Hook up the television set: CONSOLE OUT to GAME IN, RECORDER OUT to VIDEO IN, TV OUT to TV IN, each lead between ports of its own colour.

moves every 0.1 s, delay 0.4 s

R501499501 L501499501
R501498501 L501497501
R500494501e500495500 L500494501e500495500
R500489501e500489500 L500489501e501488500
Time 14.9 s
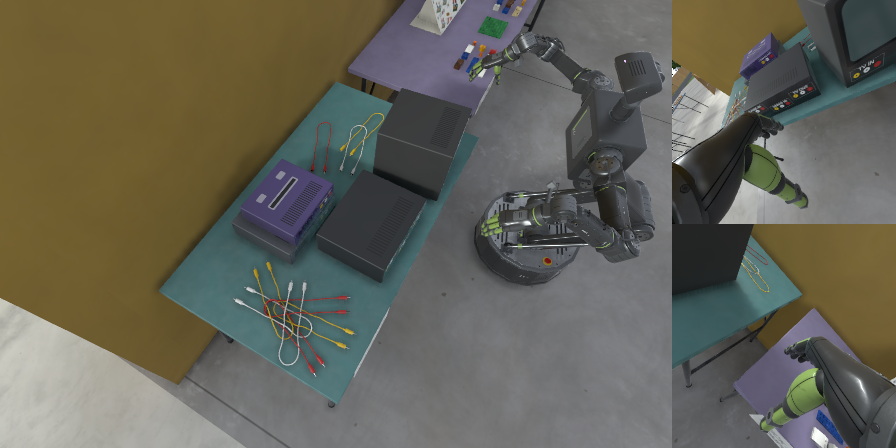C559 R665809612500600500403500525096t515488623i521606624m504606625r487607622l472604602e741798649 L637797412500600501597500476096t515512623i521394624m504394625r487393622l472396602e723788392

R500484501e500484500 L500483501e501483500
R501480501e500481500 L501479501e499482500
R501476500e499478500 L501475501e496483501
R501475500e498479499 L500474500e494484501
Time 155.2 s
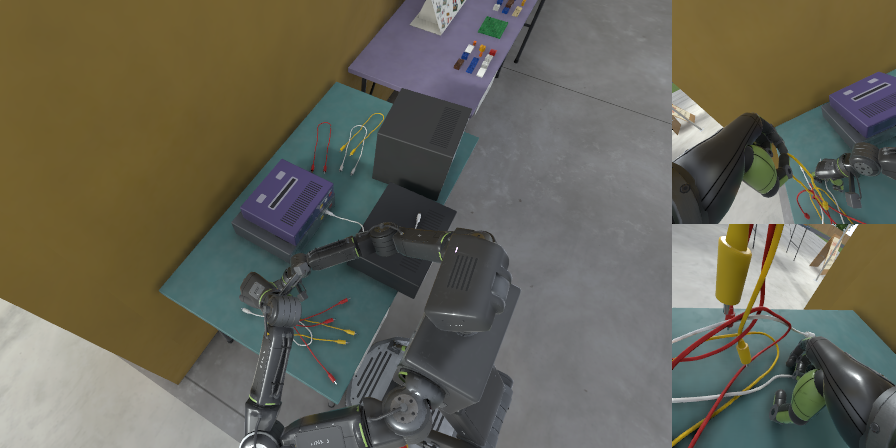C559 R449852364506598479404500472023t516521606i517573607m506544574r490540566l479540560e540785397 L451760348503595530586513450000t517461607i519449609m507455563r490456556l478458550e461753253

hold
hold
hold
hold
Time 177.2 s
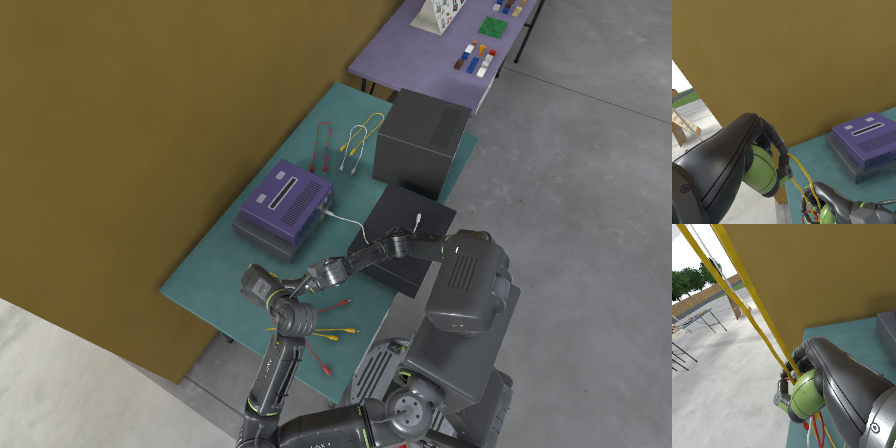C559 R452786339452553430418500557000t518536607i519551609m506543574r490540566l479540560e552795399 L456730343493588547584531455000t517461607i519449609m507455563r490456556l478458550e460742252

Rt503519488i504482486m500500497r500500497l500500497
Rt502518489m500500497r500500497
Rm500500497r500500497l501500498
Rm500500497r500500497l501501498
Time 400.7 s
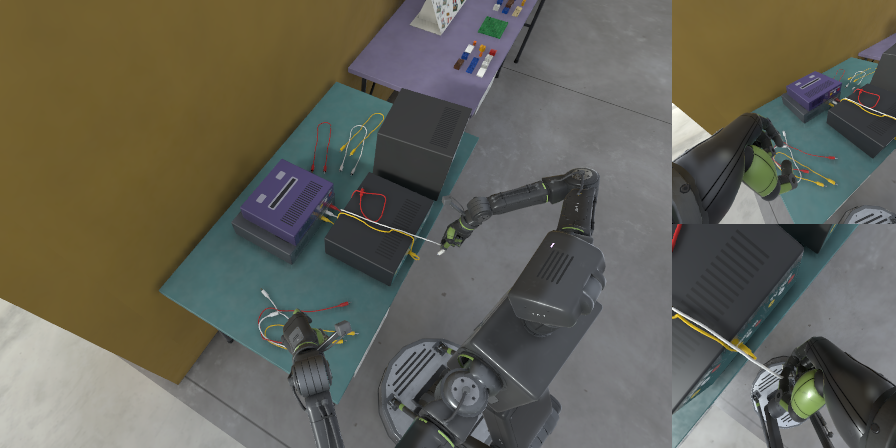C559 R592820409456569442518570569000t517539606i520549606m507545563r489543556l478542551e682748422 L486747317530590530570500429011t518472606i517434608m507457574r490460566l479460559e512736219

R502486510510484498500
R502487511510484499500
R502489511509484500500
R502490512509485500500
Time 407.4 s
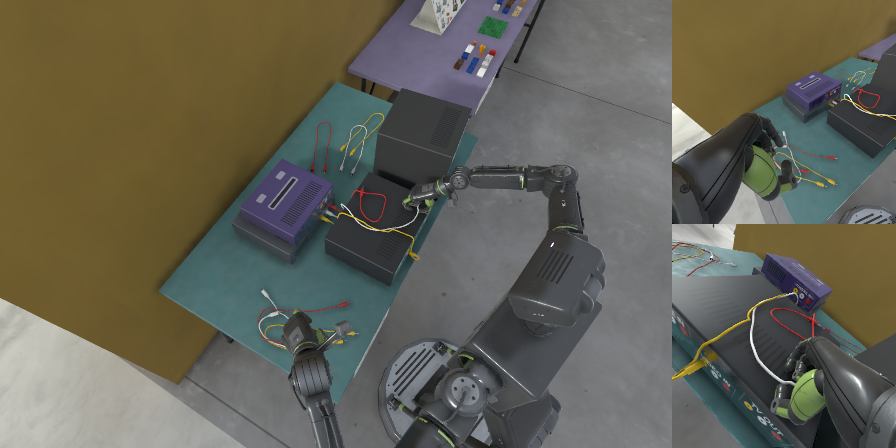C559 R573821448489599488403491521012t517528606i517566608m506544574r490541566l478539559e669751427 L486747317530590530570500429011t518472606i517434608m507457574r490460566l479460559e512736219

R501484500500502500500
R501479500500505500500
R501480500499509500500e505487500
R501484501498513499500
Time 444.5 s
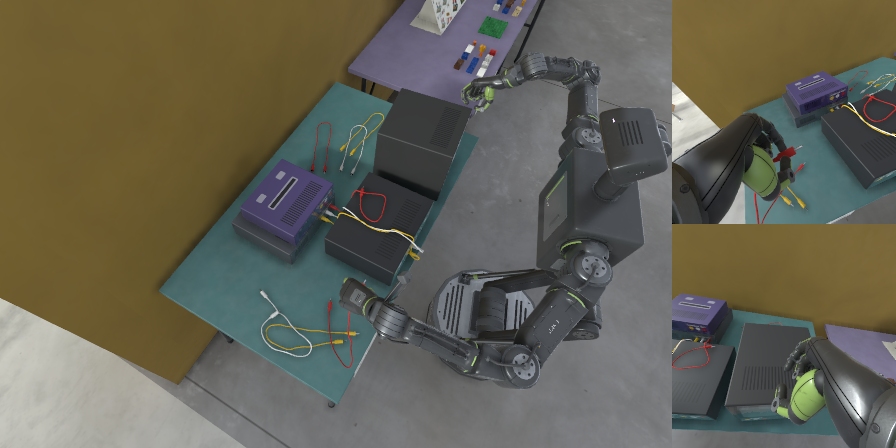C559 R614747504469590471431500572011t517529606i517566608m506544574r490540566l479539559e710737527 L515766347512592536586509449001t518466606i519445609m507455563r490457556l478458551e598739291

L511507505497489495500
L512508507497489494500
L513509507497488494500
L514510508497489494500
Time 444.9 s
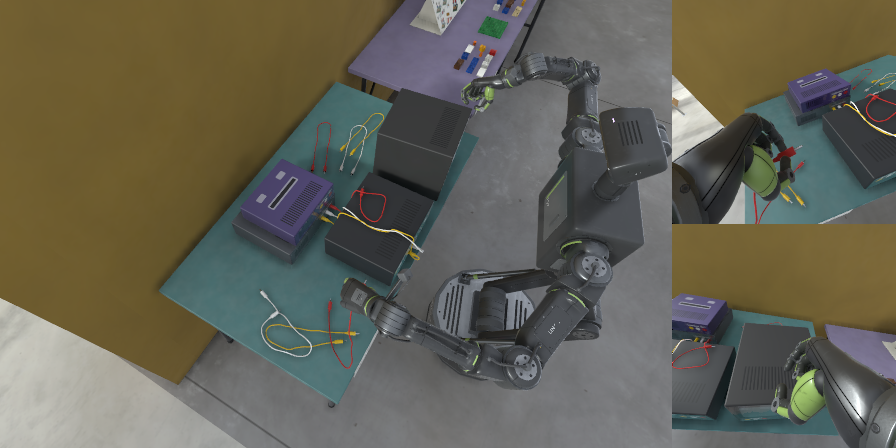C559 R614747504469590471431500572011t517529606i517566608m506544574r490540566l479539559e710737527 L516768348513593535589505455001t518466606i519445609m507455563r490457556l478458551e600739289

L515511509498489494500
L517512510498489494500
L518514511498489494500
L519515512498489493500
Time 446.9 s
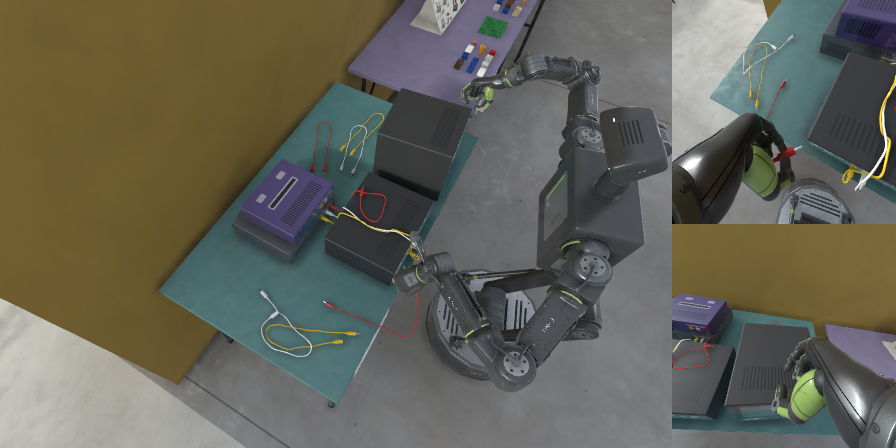C559 R614747504469590471431500572011t517529606i517566608m506544574r490540566l479539559e710736527 L559804375526585546581455538001t518466606i519445609m507455563r490457556l478458551e598745293

L526521516505486493500e494510510
L524520515506485493500e496512508
L521519514506485493500
L515523513506486494500
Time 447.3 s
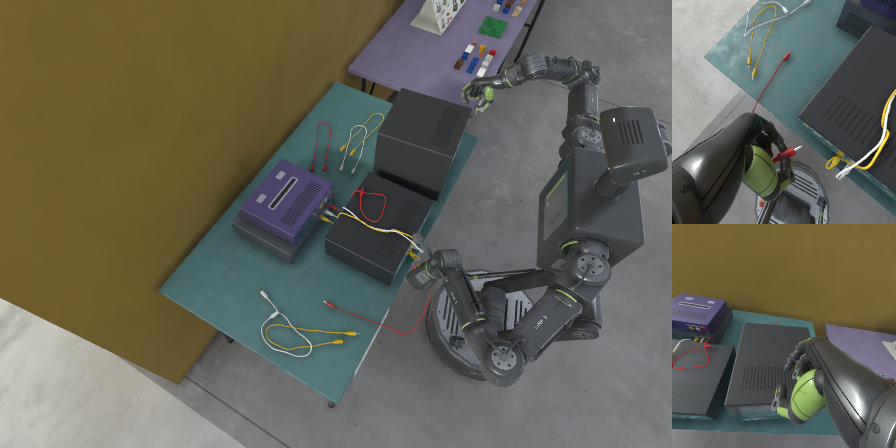C559 R614747504469590471431500572011t517529606i517566608m506544574r490540566l479539559e710736527 L568812382525580554569446549001t518466606i519445609m507455563r490457556l478458551e596749295

L507526513505488495500
L499526510504491497500
L494521508503495498500
L495512504
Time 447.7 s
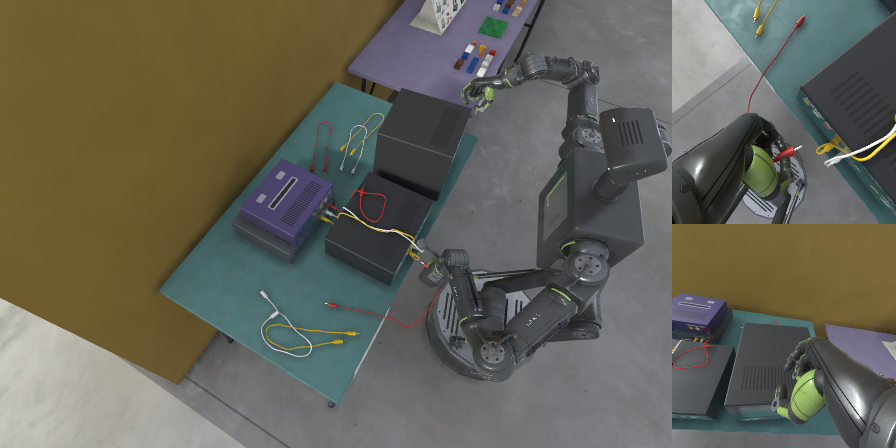C559 R614747504469590471431500572011t517529606i517566608m506544574r490540566l479539559e710737527 L579822391518572567548434558001t518466606i519445609m507455563r490457556l478458551e594757300

hold
hold
hold
hold
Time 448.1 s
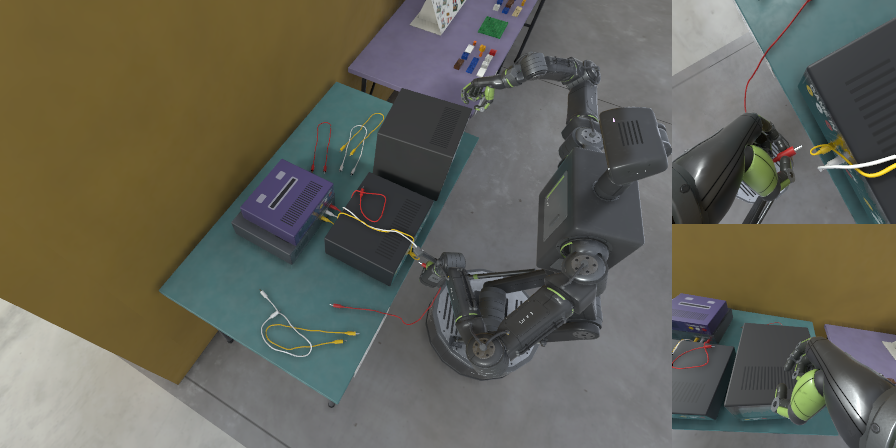C559 R614747504469590471431500572011t517529606i517566608m506544574r490540566l479539559e710737527 L578833395514568572538429559001t518466606i519445609m507455563r490457556l478458551e593763303

hold
hold
L501499499
hold
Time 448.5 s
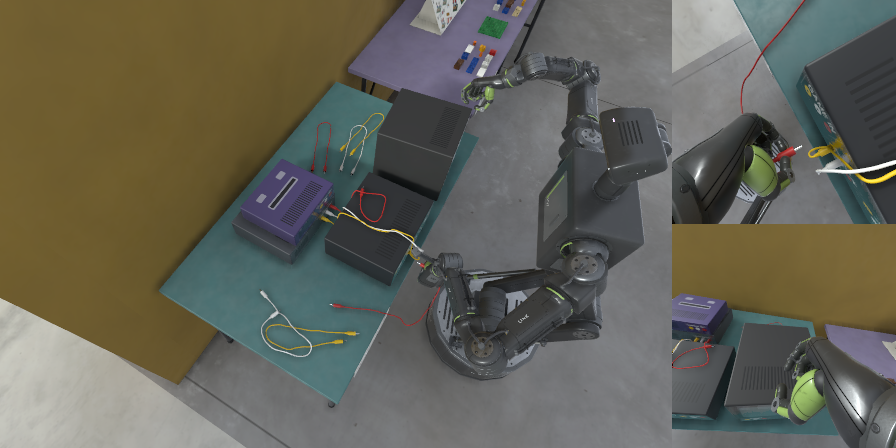C559 R614747504469590471431500572011t517529606i517566608m506544574r490540566l479539559e710737527 L578833396514568572538429559001t518466606i519445609m507455563r490457556l478458551e593763303

L500499498
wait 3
L495499501
L489500504
L485500506
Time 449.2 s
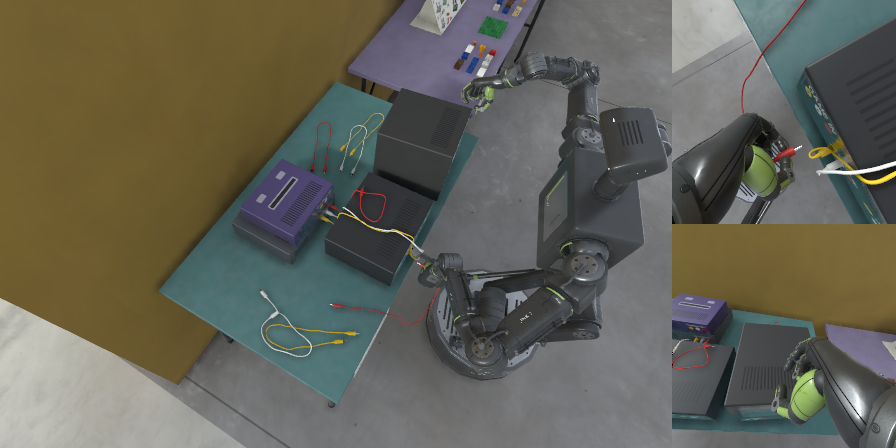C559 R614747504469590471431500572011t517529606i517566608m506544574r490540566l479539559e710737527 L578833395514568572538429559001t518466606i519445609m507455563r490457556l478458551e594763303

L484500506e493497510
L485500505
L489499504
L495499501500499501500
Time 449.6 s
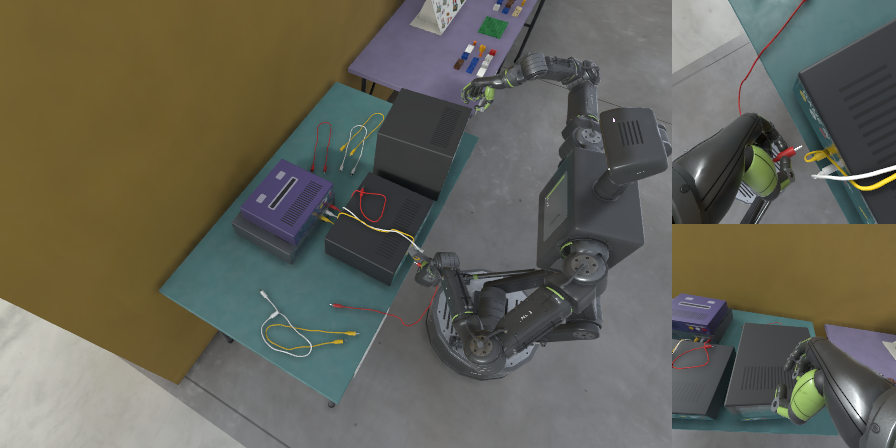C559 R614747504469590471431500572011t517529606i517566608m506544574r490540566l479539559e710737527 L575833397514568572538429559001t518466606i519445609m507455563r490457556l478458551e593763304

hold
L501499499
hold
L500499500
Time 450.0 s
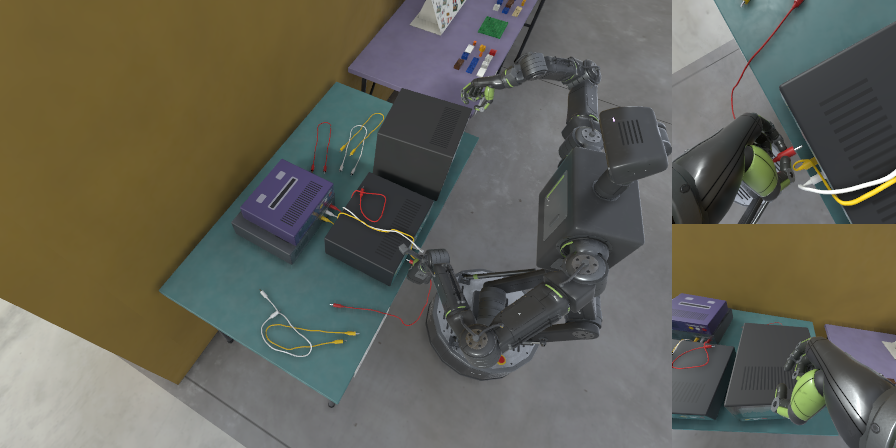C559 R614748504469590471431500572011t517529606i517566608m506544574r490540566l479539559e710736527 L569834399514568572538429560001t518466606i519445609m507455563r490457556l478458551e590763308

L497500501500501499500
L494500503500501498500
L494499503
L495499502
L495498501499499499500
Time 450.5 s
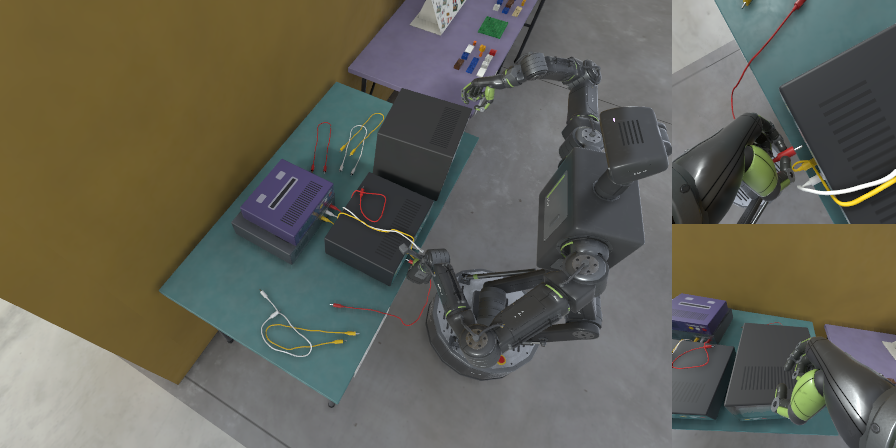C559 R614747504469590471431500572011t517529606i517566608m506544574r490540566l479539559e710736527 L568834399513568572538430560001t518466606i519445609m507455563r490457556l478458551e590763309

L495498502499498499500
hold
hold
hold
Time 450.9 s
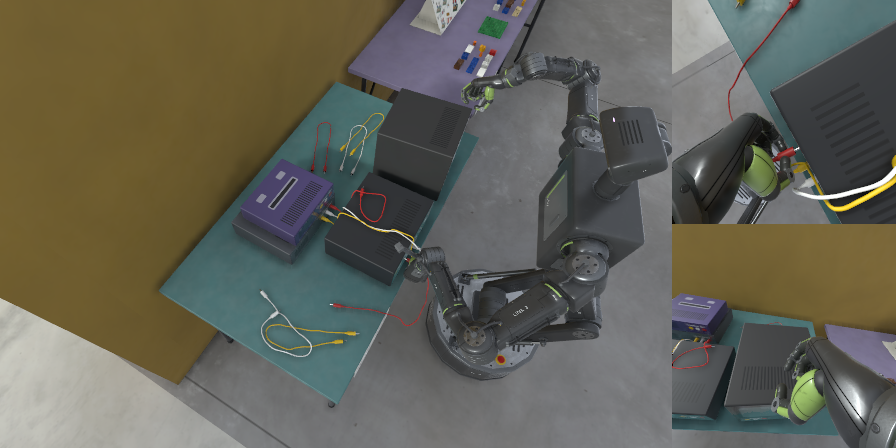C559 R614747504469590471431500572011t517529606i517566608m506544574r490540566l479539559e710736527 L566834400515568572537429560001t517466606i519445609m507455563r490457556l478458551e589763311

hold
hold
L496498501499498498500
L494498502498496496500
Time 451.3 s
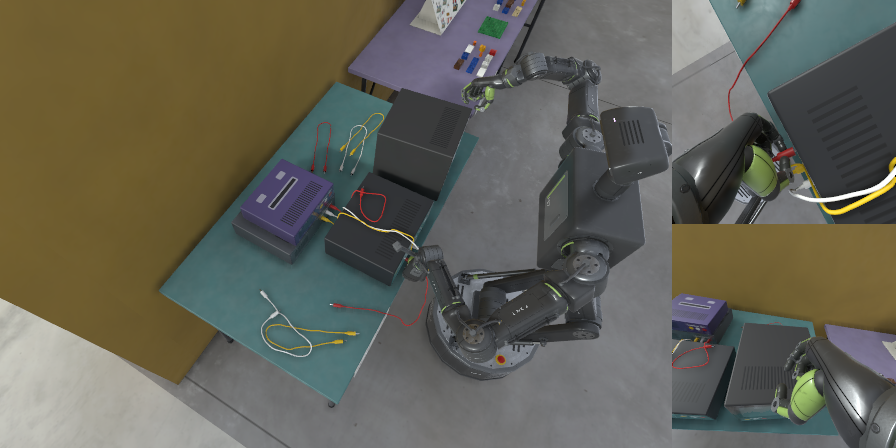C559 R614747504469590471431500572011t517529606i517566608m506544574r490540566l479539559e710736527 L565834401515569571536429561001t517466606i519445609m507455563r490457556l478458551e589763312

L493498503498495496500
L492498503497494496500
L491498504497494496500
L491498504498494496500
L490498504498495497500
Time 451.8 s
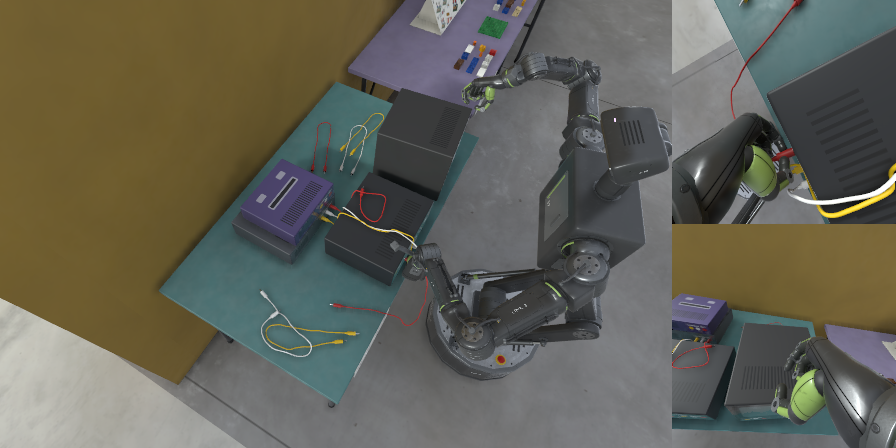C559 R614747504469590471431500572011t517529606i517566608m506544574r490540566l479539559e710736527 L565834401515570570529429564001t516465606i519444609m507455563r490457556l478458551e587763314

L491498503498496497500
hold
hold
Lt508482490i504519486
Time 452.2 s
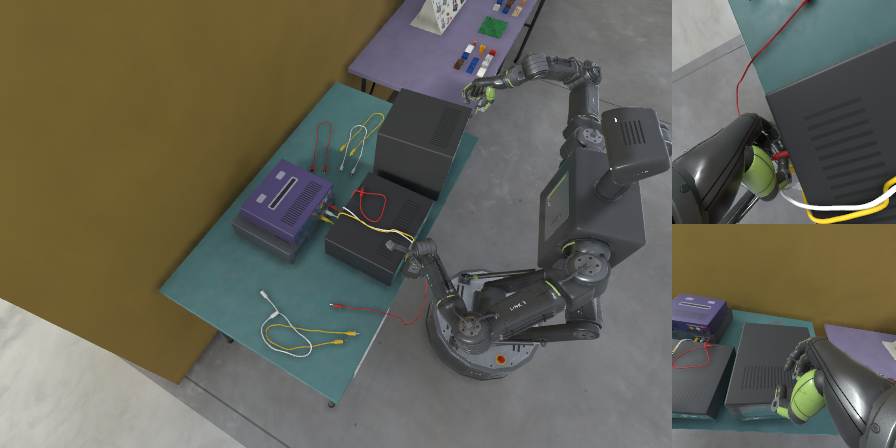C559 R614747504469590471431500572011t517529606i517566608m506544574r490540566l479539559e710736527 L564834403514572568520431569000t514465606i519444609m507455563r490457556l478458551e586763318

hold
L493498502t506486493i503515490
L497499501t502495498i501506497
L501499499t500501500i500499500
L501500499t500503500i500497500
Lt500505500i500495500
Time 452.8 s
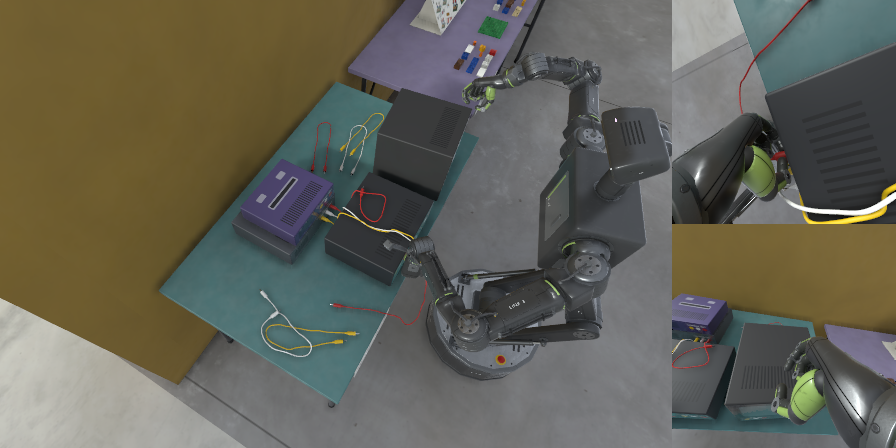C559 R614747504469590471431500572011t517529606i517566608m506544574r490540566l479539559e710736527 L563834403514572568517431570000t513465606i519444609m507455563r490457556l478458551e586763318

L502500499t502508500i499490499m500501505r500500503l501502502
L503498498t503507501i499493499m500502507r500501504l500501503
L502495495t503501500m500501507r500502507l501502506
L501492491t503498500i500500499m500500506
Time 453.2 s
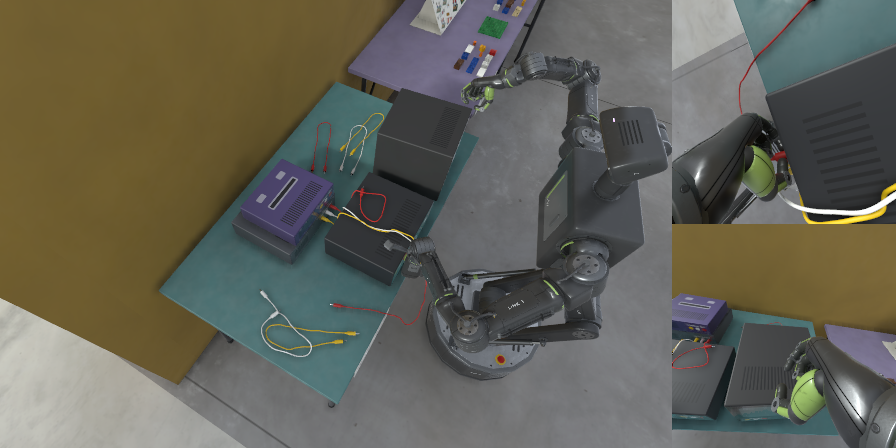C559 R613748504469590471431500573011t517529606i517566608m506544574r490540566l479539559e710736527 L563834403513572568518431570005t513468606i519441609m507455563r490457556l478458551e586763318

L501488486r500500503l500500503
L501483482m500499503r500500502l500500502
L500477479498500501500r500500502e503482483
L499472477496499502500e502480486
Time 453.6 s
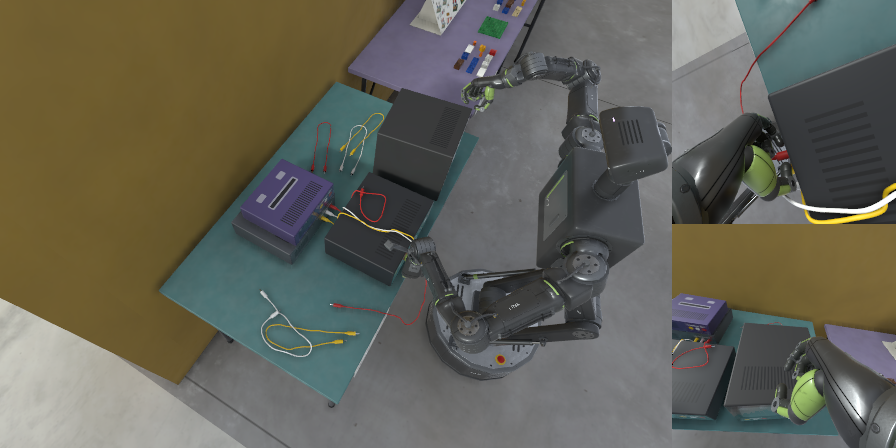C559 R614747504469590471431500572011t517529606i517566608m506544574r490540566l479539559e710736527 L564833402513572568518431570013t516473607i518434608m507457570r490459562l479460556e586763317

L496466476493498503500r500501501l501500501
L492463475490498504500
L488467473488498505500
L483474468487497506500
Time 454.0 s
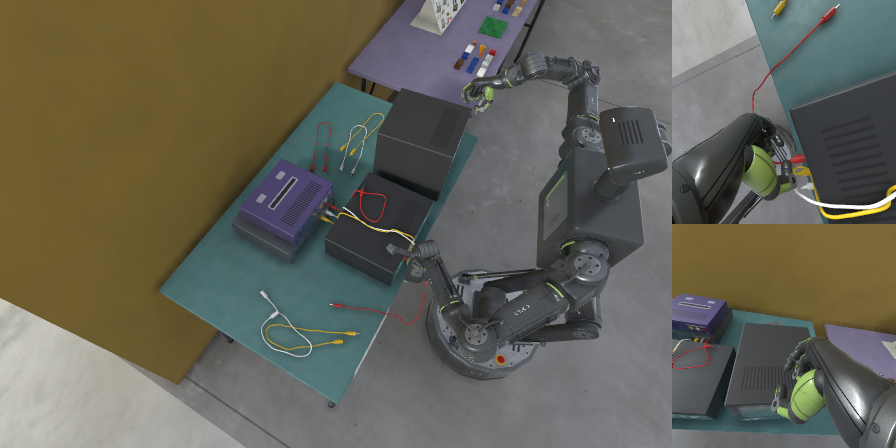C559 R614747504469590471431500572011t517529606i517566608m506544574r490540566l479539559e710737527 L563823392511574566518433572011t518471606i518435607m507456574r490459565l478461559e588756309

L481483465488497506500
L481490463488497506500
L482495465489498506500
L485497471492499505500e504492493
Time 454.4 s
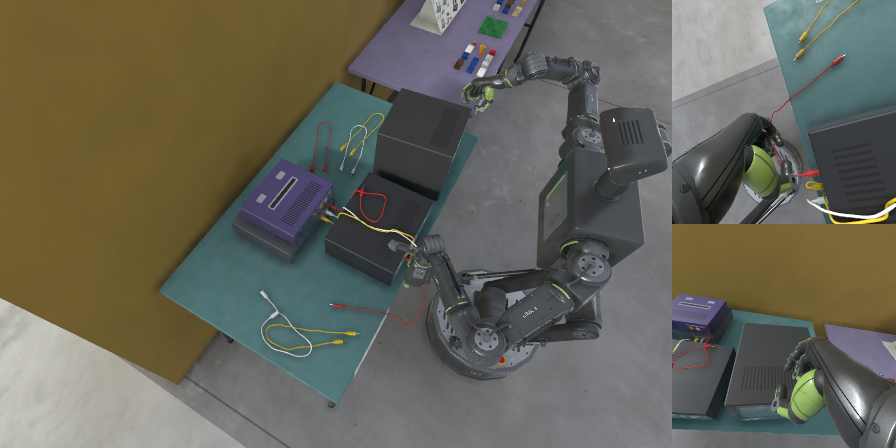C559 R614747504469590471431500572011t517529606i517566608m506544574r490540566l479539559e710737527 L557810380503585553520448583011t518471606i518435607m507456574r490460566l479461560e589748305

L492498483495499503500e502496497
Le500499500
hold
hold
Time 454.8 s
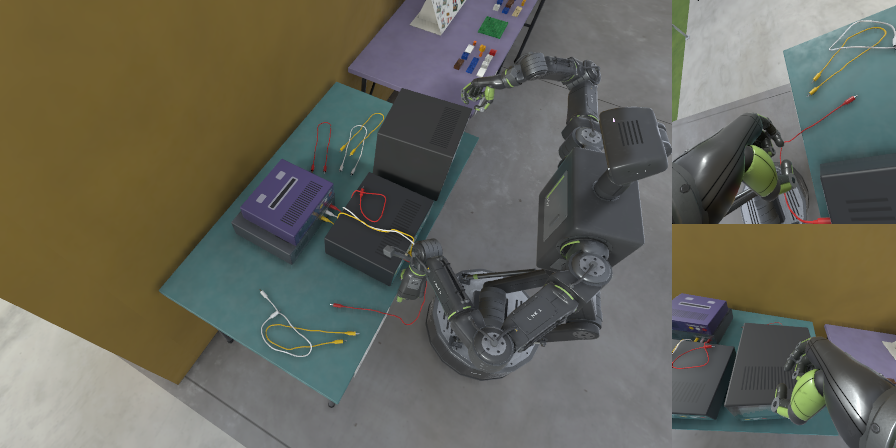C559 R614747504469590471431500572011t517529606i517566608m506544574r490540566l479539559e710737527 L550807366495591540521462590011t518471606i518435607m507456574r490460566l479461560e590746302

hold
hold
B503498500
B511492500
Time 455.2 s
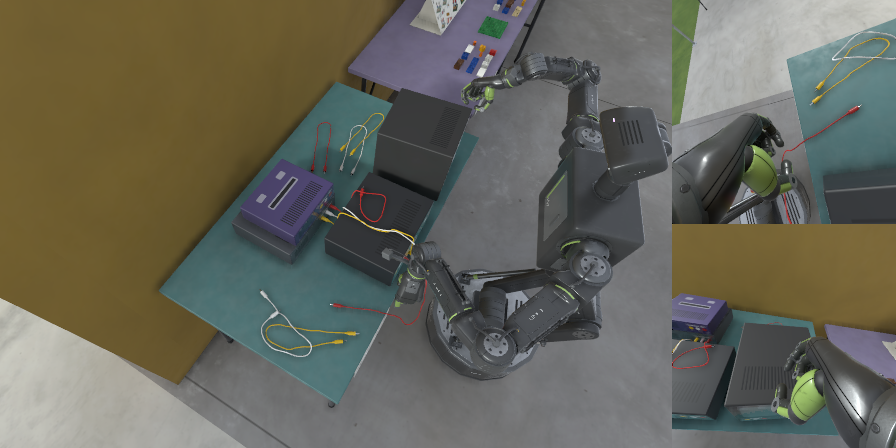C559 R614747504469590471431500572011t517529606i517566608m506544574r490540566l479539559e710736527 L548807363493593537521465591011t518471606i518435607m507456574r490460566l479461560e591744301

B523483500
B534475500
B542469499
B546466499
B545466499
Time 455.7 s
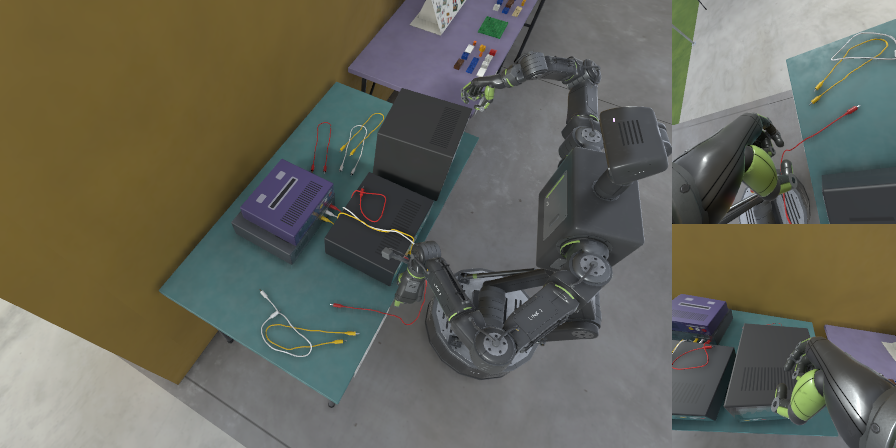C559 R613747505469590471431499572011t517529606i517566608m506544574r490540566l479539559e709736529 L547807364493592538521464591011t518471606i518435607m507456574r490460566l479461560e589744303

B541469500
B535475500
B526482500
B514490500
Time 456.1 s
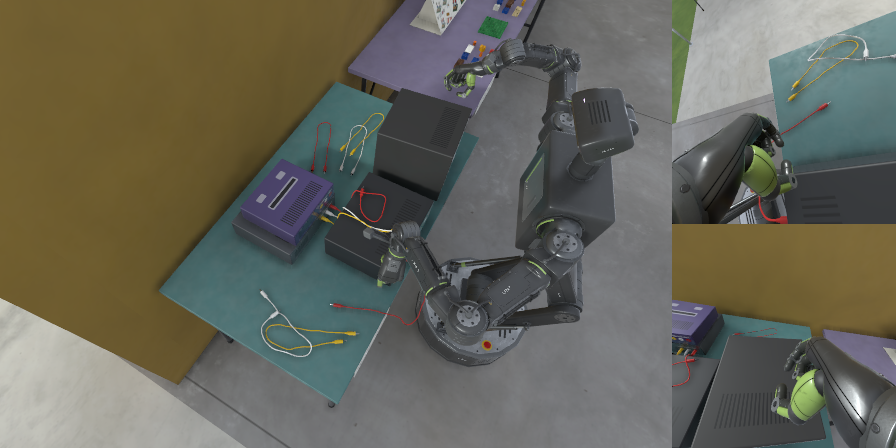C559 R599748524469590471431500573011t517529606i517566608m506544574r490540566l479539559e696736546 L533807383493593537521465591011t518471606i518435607m507456574r490460566l479461560e576744321

hold
hold
hold
hold
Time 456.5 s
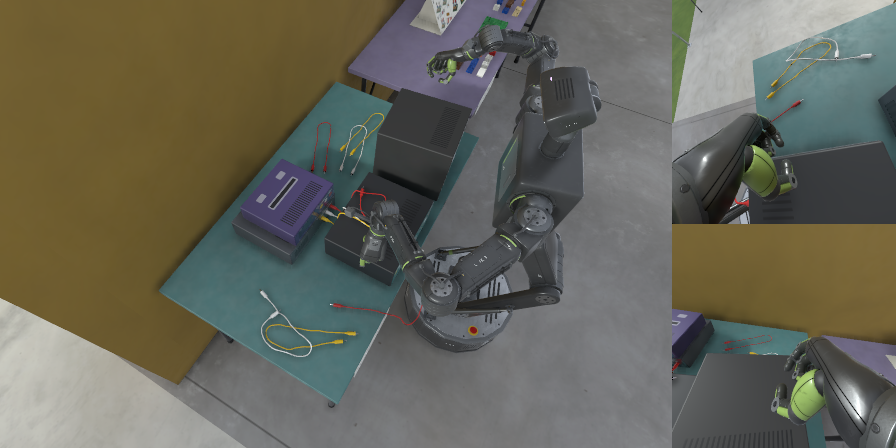C559 R588748539469590470431500573011t517529606i517566608m506544574r490540566l479539559e685736561 L522807399493593537521465591011t518471606i518435607m507456574r490460566l479461560e565744335

hold
hold
hold
hold
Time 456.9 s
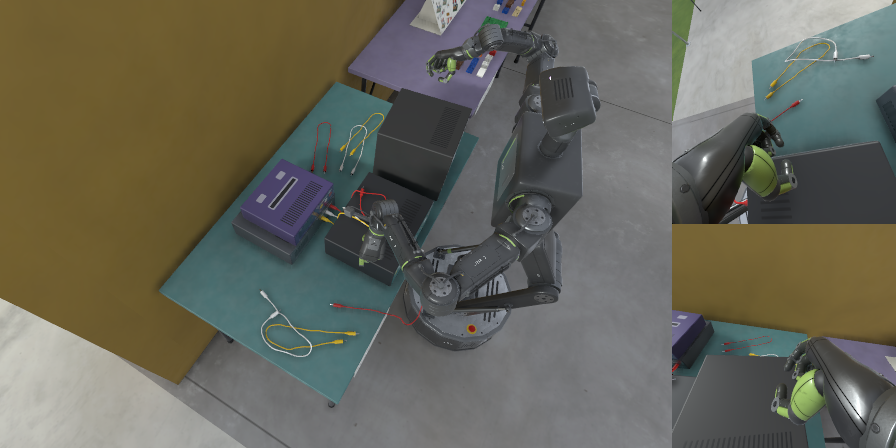C559 R588747538469590471431499573011t517529606i517566608m506544574r490540566l479539559e684736562 L522807398493592538521465591011t518471606i518435607m507456574r490460566l479461560e564744336

hold
hold
L495500488497499502500
L488502475493499504500
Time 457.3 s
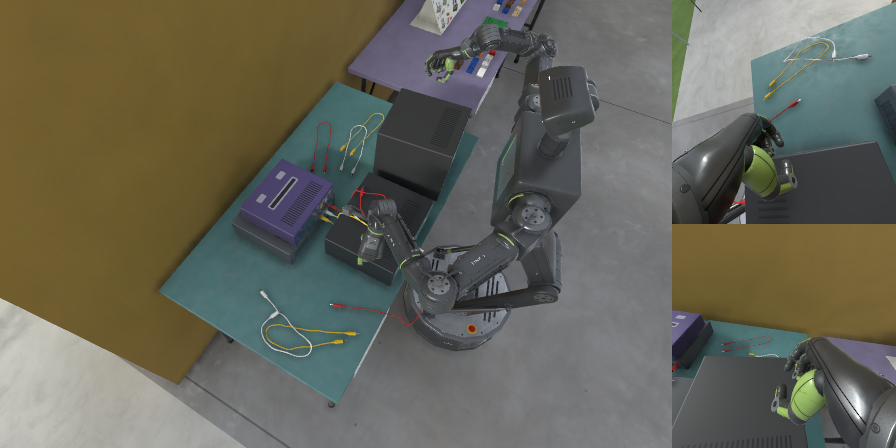C559 R587748540469590470431500573011t517529606i517566608m506544574r490540566l479539559e684736562 L521807399493593537521465591011t518471606i518435607m507456574r490460566l479461560e564744337

L484506464490498505500
L482512458489497507500
L482522459489498507500
L485530464490498506500e502509499
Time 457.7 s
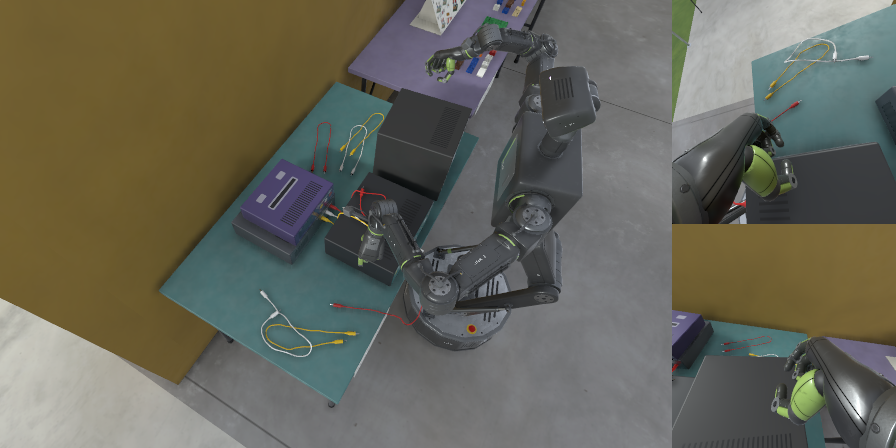C559 R587747539469590471431500573011t517529606i517566608m506544574r490540566l479539559e684736562 L520807397492593536521467592011t518472606i518435607m507456574r490460566l479461560e564744336

L489539472491498506500e499511503
L492546479493499505500
L495547485494499504500
L497542488495499503500
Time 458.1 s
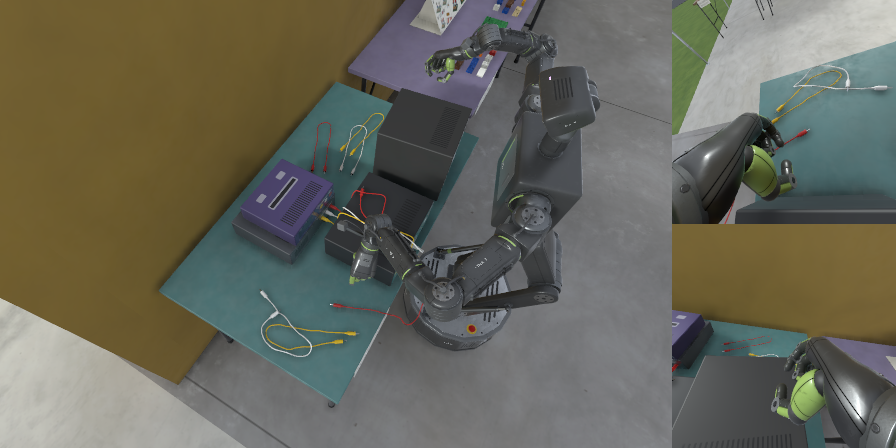C559 R587747539469590471431500573011t517529606i517566608m506544574r490540566l479539559e684736562 L511815378481596519520485597011t518472606i518435607m507456574r490460566l479461560e567747332

L499536492497499502500
L500527496498499502500
L501515499
hold
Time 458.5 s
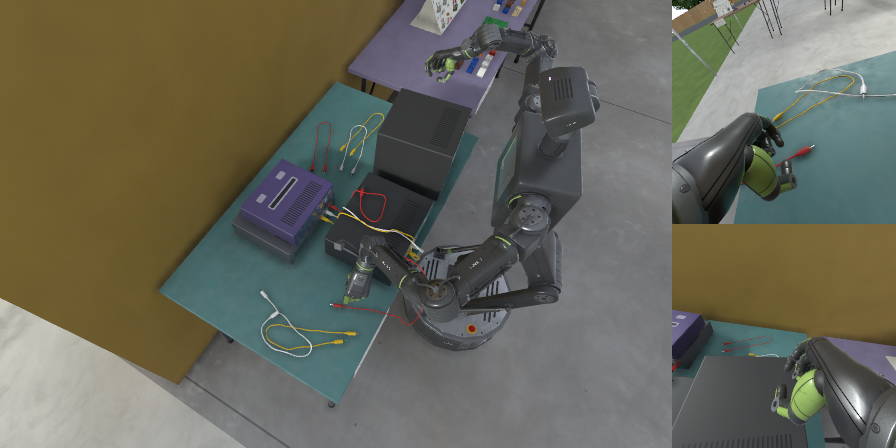C559 R587747539469590471431500573011t517529606i517566608m506544574r490540566l479539559e684737563 L507834369475597508519497598011t518472606i518435607m507456574r490460566l479461560e566755336

hold
hold
hold
L493501498e496498505
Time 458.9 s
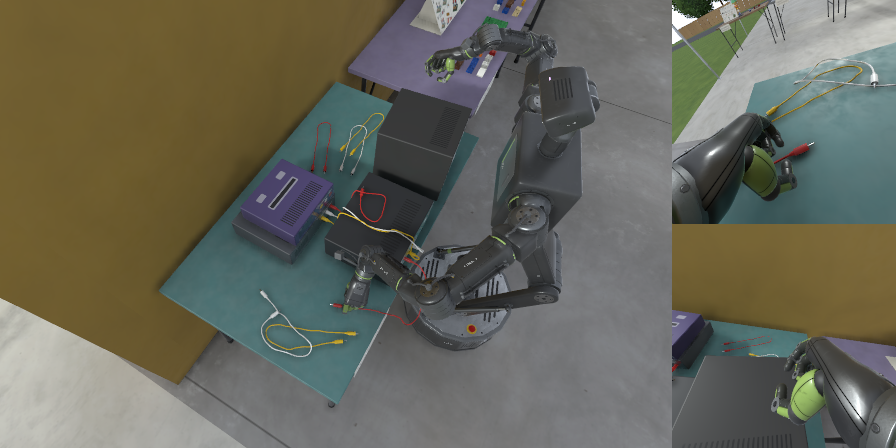C559 R587747539469590471431500573011t517529606i517566608m506544574r490540566l479539559e684737562 L506844367473596505518500598011t518472606i518435607m507456574r490460566l479461560e565759339

L486504498
L486507499
L490509499
L495509499
L499508500
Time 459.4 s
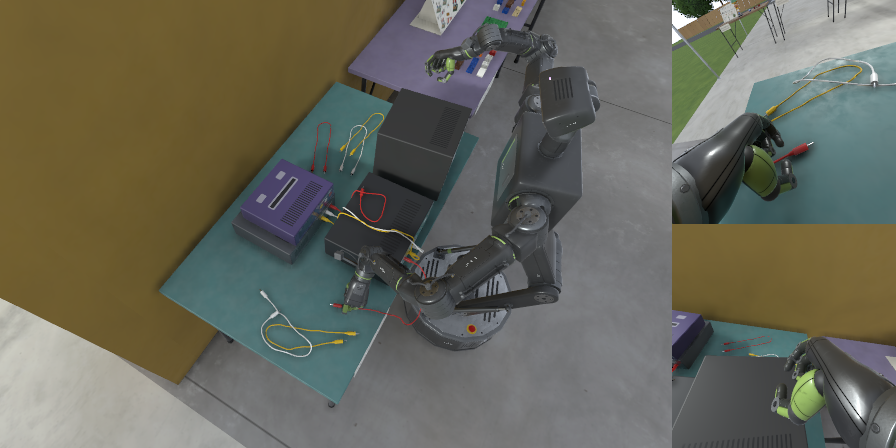C559 R587747539469590471431500573011t517529606i517566608m506544574r490540566l479539559e684737562 L505845367473596505518500598011t518472606i518435607m507456574r490460566l479461560e565759339

L501506499
L501504499500499500500
L501502500
hold
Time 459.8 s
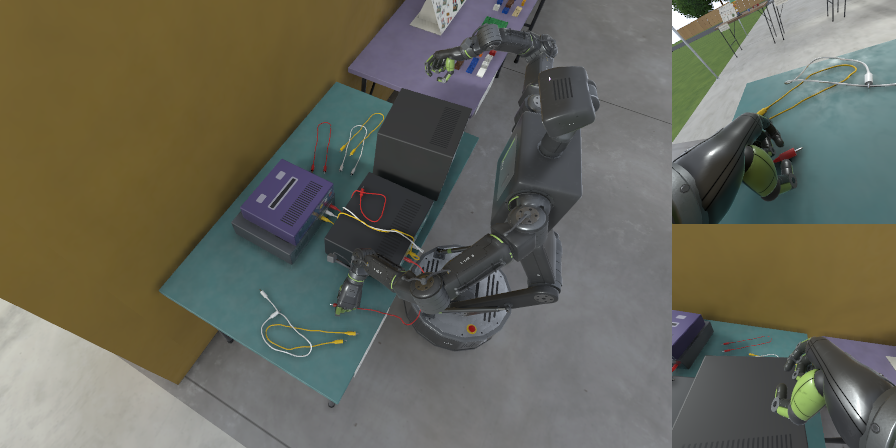C559 R587747539469590471431500573011t517529606i517566608m506544574r490540566l479539559e684737562 L500849367473596505518500598011t518472606i518435607m507456574r490460566l479461560e563761343

hold
hold
L501501499
L501503499
